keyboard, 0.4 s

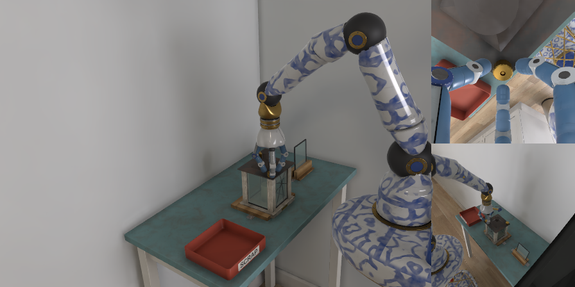R 134 600 1131, 1 100 -1, 85 -1 -52, 33, tips 0 -24 146, 22 13 146, -21 12 147. Base. Camera 773, -3 40 92, 100 7 0

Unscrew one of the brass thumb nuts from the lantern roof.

> f7 x16 thumb 0 6 0 index -4 -2 0 middle 5 -3 0
